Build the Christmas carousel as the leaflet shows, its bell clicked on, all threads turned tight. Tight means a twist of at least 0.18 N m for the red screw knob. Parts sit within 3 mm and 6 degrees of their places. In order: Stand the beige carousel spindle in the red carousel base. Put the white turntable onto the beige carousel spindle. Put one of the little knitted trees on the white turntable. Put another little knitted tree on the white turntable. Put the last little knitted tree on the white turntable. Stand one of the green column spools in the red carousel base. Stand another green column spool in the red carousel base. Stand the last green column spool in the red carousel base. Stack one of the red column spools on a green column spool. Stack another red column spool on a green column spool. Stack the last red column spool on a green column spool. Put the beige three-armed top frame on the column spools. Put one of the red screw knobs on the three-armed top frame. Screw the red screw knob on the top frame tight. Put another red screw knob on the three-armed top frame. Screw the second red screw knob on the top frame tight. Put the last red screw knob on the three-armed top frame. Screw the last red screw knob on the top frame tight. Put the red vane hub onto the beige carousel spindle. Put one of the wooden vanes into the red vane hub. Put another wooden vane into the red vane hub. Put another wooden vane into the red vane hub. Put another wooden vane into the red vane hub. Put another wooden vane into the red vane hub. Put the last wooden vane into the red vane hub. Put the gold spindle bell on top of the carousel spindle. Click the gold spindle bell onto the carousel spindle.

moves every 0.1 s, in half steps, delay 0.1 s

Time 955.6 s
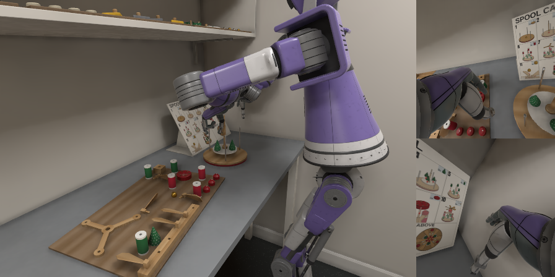C519 R544580606495591542488458590096t515488623i521606624m504606625r487607622e599492575 L497575489502598517600499494024t515480624i515427626m506456574r490460566e487520410

L446496409494502500500e515468387
L446500407494502500500e525470386
L448502409496504500500e533470392
L450504407496504502500e541470395
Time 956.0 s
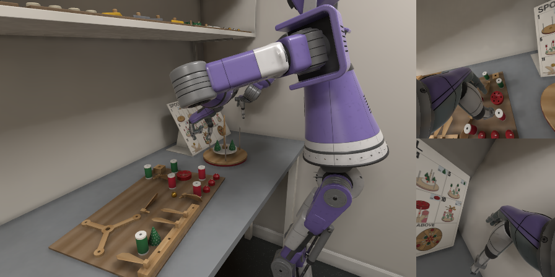C519 R544580606495591542488458590096t515488623i521606624m504606625r487607622e599492575 L485574469502599513600499492024t515480624i515427626m506456574r490460566e493512385

L454508407494502502500e548474405
L454508407494502500500
L456512407496502500500
L458516403496502500500
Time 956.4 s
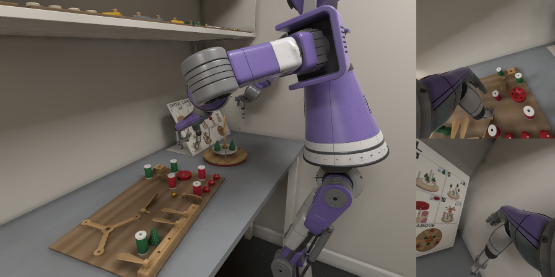C519 R544580606495591542488458590096t515488623i521606624m504606625r487607622e599492575 L475576448502600509599499490024t515480624i515427626m506456574r490460566e504507366

L458516401494502500500
L462518406494502502500
L464522404496502502500
L466524404496502500500
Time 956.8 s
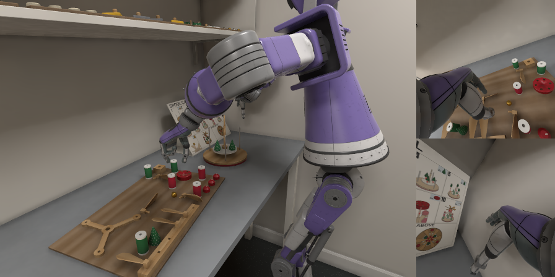C519 R544580606495591542488458590096t515488623i521606624m504606625r487607622e599492575 L467580427501600506599500488024t515480624i515427626m506456574r490460566e517502354

L468528402496502500500
L472532406496502500500
L474538403496502502500
L478542409496502502500e519498489
